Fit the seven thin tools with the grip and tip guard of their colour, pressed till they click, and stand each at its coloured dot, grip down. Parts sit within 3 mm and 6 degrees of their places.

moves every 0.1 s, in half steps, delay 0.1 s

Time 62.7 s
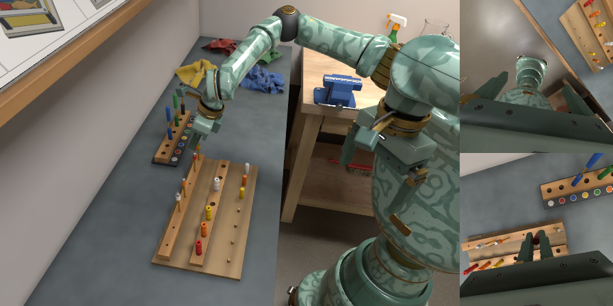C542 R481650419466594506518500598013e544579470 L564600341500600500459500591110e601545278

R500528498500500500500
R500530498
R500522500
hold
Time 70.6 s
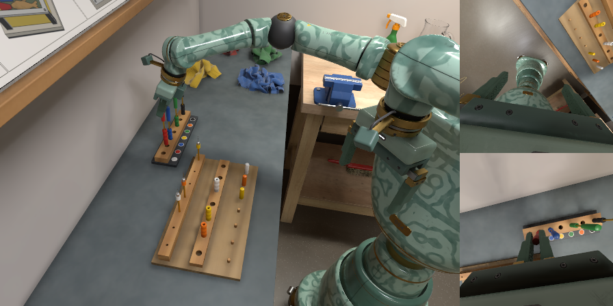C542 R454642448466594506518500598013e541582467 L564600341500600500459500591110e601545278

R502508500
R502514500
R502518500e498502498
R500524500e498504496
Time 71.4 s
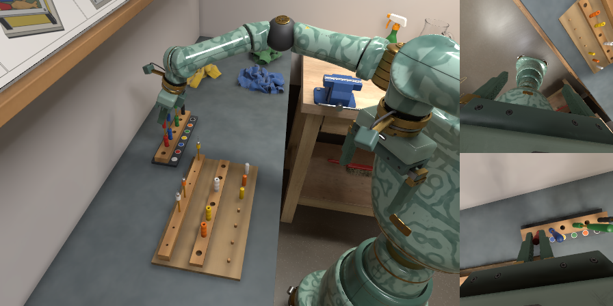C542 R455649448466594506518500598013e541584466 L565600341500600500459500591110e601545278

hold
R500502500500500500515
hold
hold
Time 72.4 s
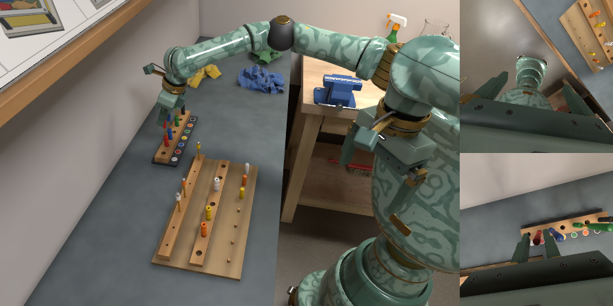C542 R455648448466594506518500598028e542583467 L564600341500600500459500591110e601545278

R555462480
R563478463
R570498446
R575508436
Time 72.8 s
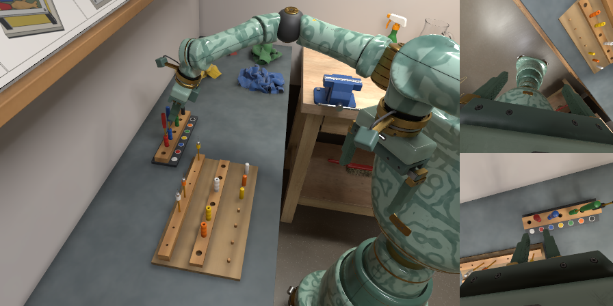C542 R467642443466594506518500598028e548580475 L565600341500600500459500591110e601545278

R579512430
R579514428
R577516430e493494492
R575528432e489494487
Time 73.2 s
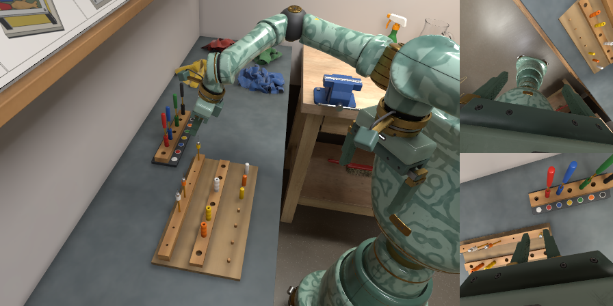C542 R484644428466594506518500598028e550581478 L564600341500600500459500591110e601545278

R573542432500500500500
R571550434
R569550436
R569550438
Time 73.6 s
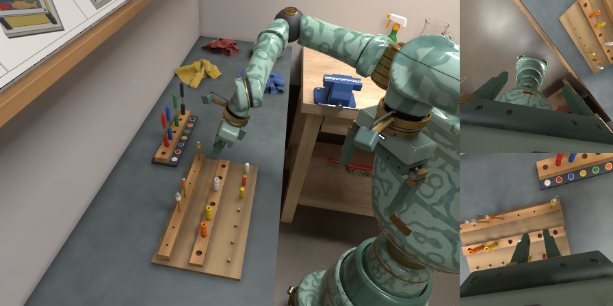C542 R500652414466594507518500598028e546581474 L564600341500600500459500591110e601545278

R566550441
R553544454
R538538467
R523528482e486506475
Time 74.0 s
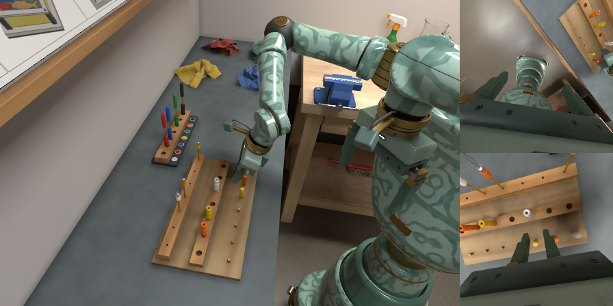C542 R514663401466594507518499598028e540584464 L564600341500600500459500591110e601545278

R509518493
R504508498
hold
R500498500
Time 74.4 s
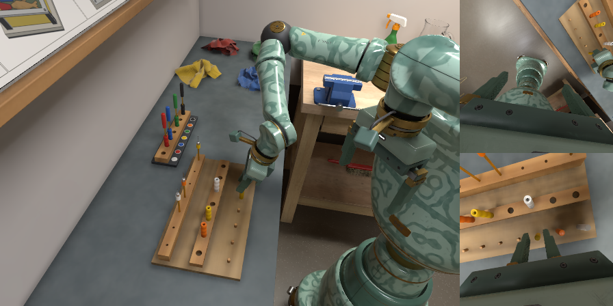C542 R517668399466594507518500598028e538585461 L564600341500600500459500591110e601546278

hold
hold
R502502500
R504510500
R502526500
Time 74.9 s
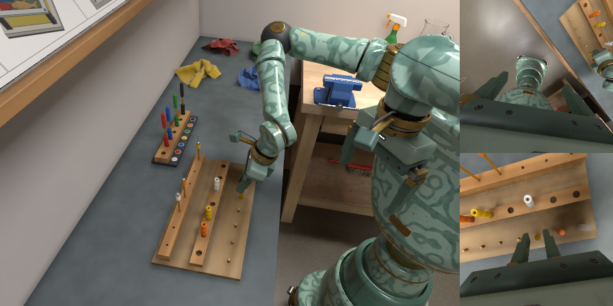C542 R517668399467594506518500598028e538585461 L564600341500600500459500591110e601546278

R502538500
R502536500
R502526500
R502514500
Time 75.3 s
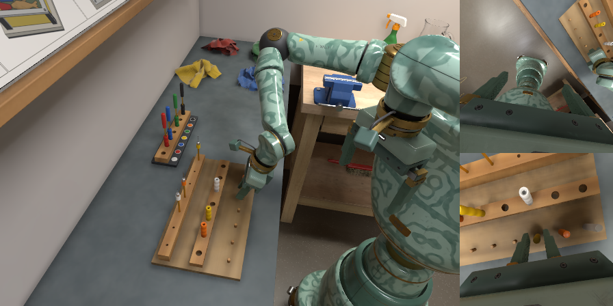C542 R517676399467594507518499598028e537589459 L564600341500600500459500591110e601546278

hold
hold
R500498502500500500472
hold
hold
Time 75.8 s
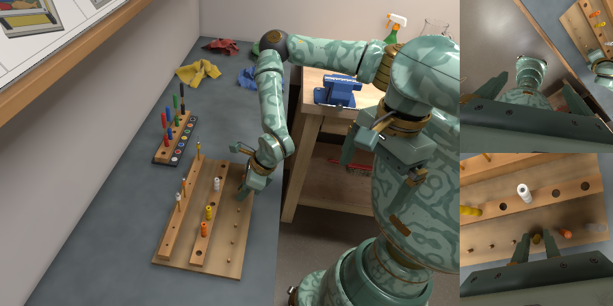C542 R517677399467594507518500598016e537590459 L564600341500600500459500591110e601546278

hold
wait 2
R500482500
R498462502
R487448515
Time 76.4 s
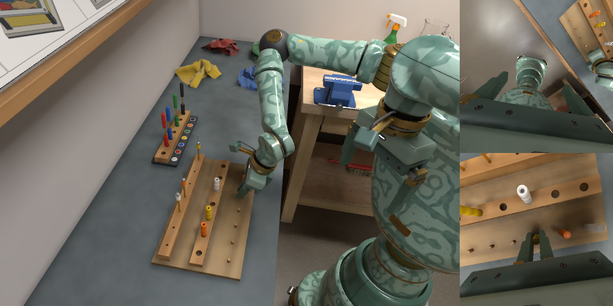C542 R517675399467594507518500598012e537589459 L564600341500600500459500591110e601546278

R470440530
R454438548
R440440559
R435440563
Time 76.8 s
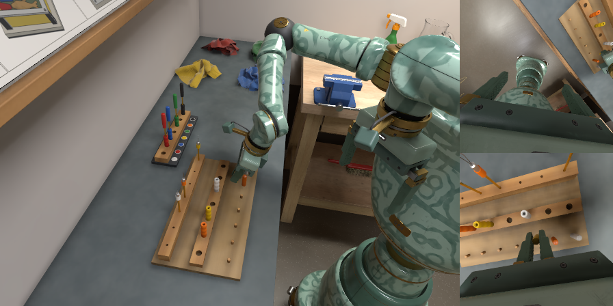C542 R512665404466594506518500598012e542584467 L564600341500600500459500591110e601546278

R435440565e531484538
R435438565e526482530
R437442563
R442454559
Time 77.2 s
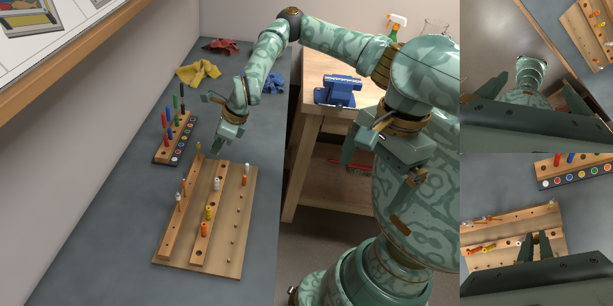C542 R496650419466594506518500598012e549580477 L564600341500600500459499591110e601545278

R448466552
R463486537
R480502522
R491506509
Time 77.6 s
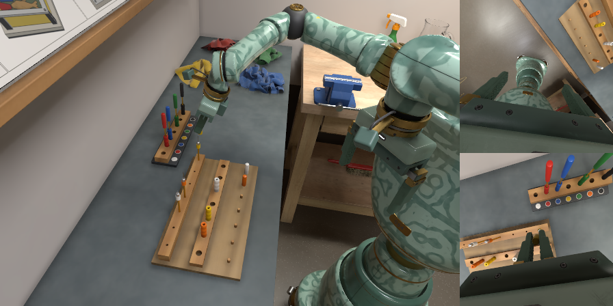C542 R485642429467594506518500598012e551580479 L564600341500600500459500591110e601545278

R498504502
hold
hold
hold
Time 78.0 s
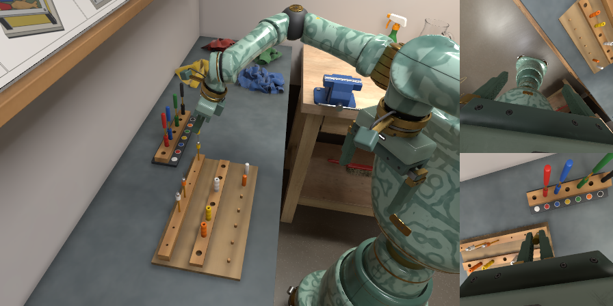C542 R483644431466594506518500598012e551580479 L564600341500600500459500591110e601545278

R502506498
R502516496
R502528498
R500536500
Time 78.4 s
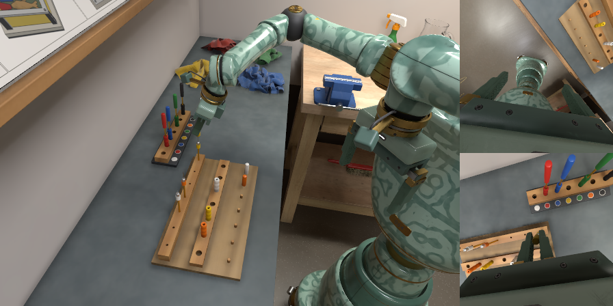C542 R483646431466594506518500598012e551581479 L564600341500600500459500591110e601545278

R500534500
R502528500
R502528500
R500530498
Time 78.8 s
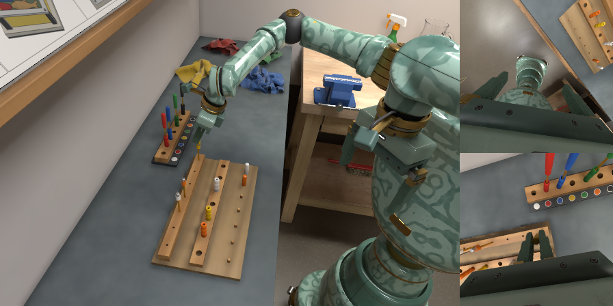C542 R483654431466594506518500598012e550583478 L564600341500600500459500591110e601545278

R502522500
hold
hold
hold
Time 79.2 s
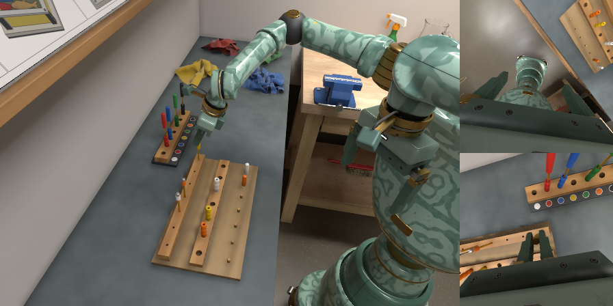C542 R483655430465593507518500598012e549583477 L565600341500600500459499591110e601545278

R500506502
R500488502
R500458502
R502430498
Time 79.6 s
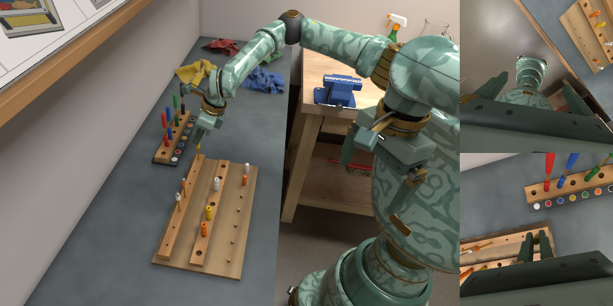C542 R483654431466594507518500598012e550583478 L564600341500600500459500591110e601545278

R505434486e500476498
R508452469e491476489
R510472447e478478476
R512484425500500498500
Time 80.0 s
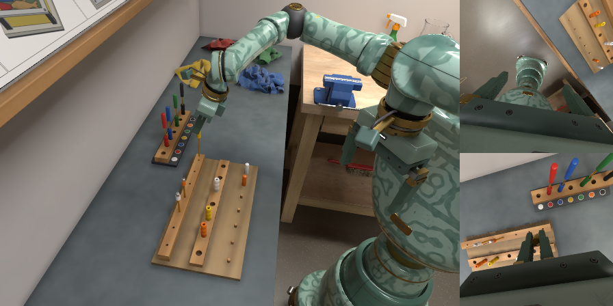C542 R484641426466594506518500598012e550579477 L565600341500600500459500591110e601545278

R515486411
R519486404
R520488402498500500500
R518488402
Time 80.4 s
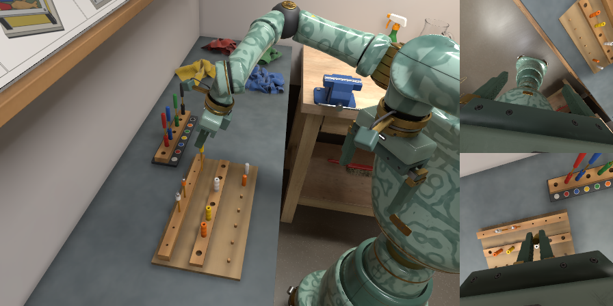C542 R488638406467594507518499598012e542575466 L564600341500600500459500591110e601545278

R518488402
R519488404
R518492416e480478429
R515496431
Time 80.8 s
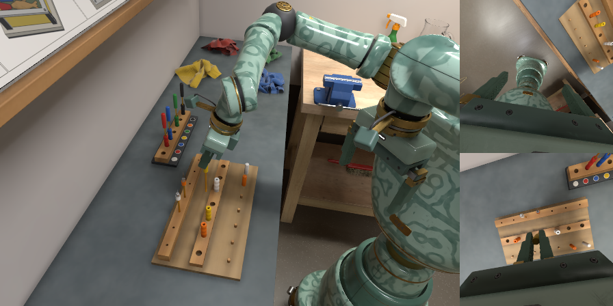C542 R492636385467594507519500598012e535570450 L564600341500600500459500591110e601545278

R509502455
R504510478
R503510492
R502504498
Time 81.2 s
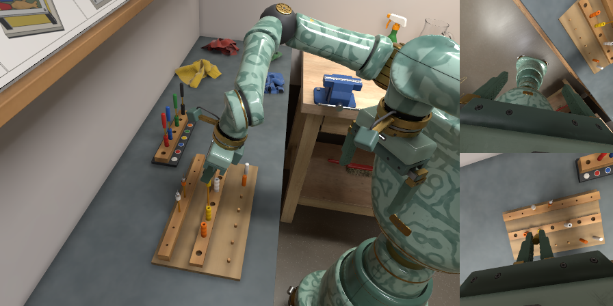C542 R493637377467594506519500598012e533569440 L564600341500600500459500591110e601545278

hold
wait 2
R500504502
R500510502
R500516502
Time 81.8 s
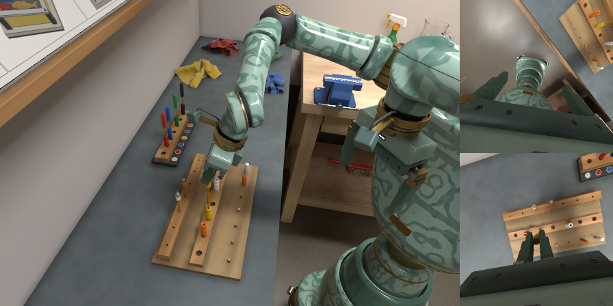C542 R493638377467594506518500598012e533569440 L564600341500600500459500591110e601545278

R500522502
R500530500
R502536500
R502538500
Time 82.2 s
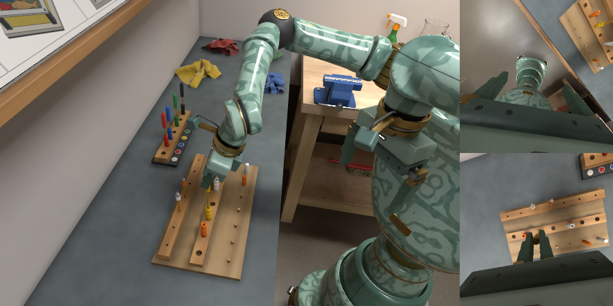C542 R493642377467594506518500598012e532572440 L564600341500600500459500591110e601545278

R502542502
R500542502
R498538502
R500524502
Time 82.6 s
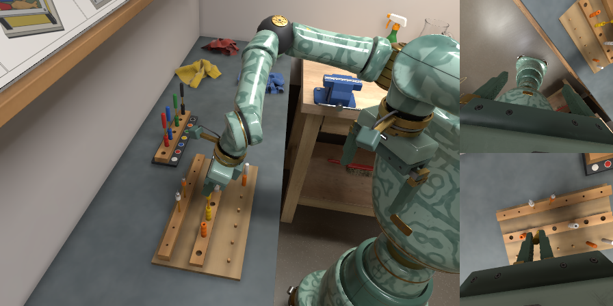C542 R493649377466594506518500598012e531575439 L565600341500600500459500591110e601545278

hold
hold
hold
R498502502
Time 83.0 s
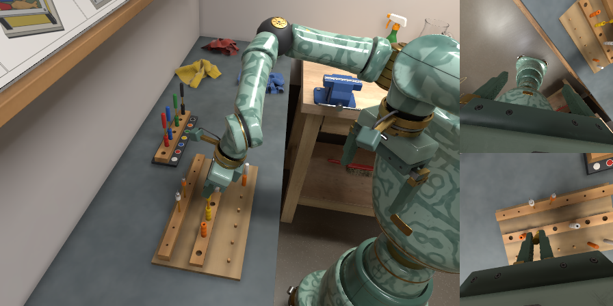C542 R493650377465594506518500598012e531576439 L565600341500600500459500591110e601545278

R498480502
R498448502
R501428508
R496442524
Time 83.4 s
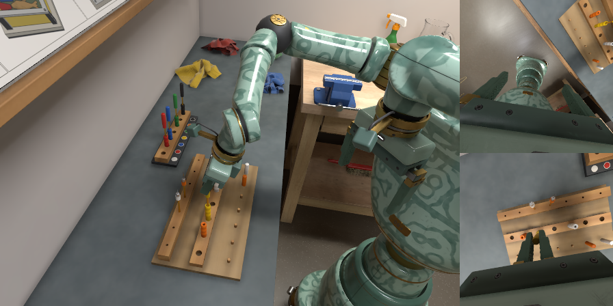C542 R492645377467594506518500598012e532573440 L564600341500600500459500591110e601545278

R488468547
R478486576
R471496597
R472500605
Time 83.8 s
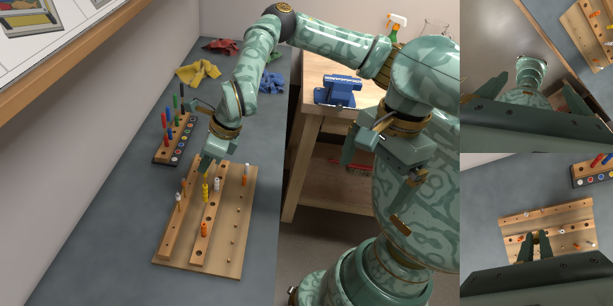C542 R491636384466594506518500598012e535570450 L564600341500600500459499591110e601545278

R470500609
R470498609
R470498607
R470500607
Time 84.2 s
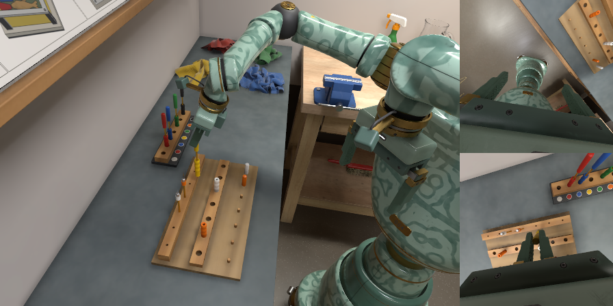C542 R483636411467594505518501598012e542575466 L564600341500600500459500591110e601545278

R470500607e532512546
R472498605e531510540
R472498605e527510534
R470500607
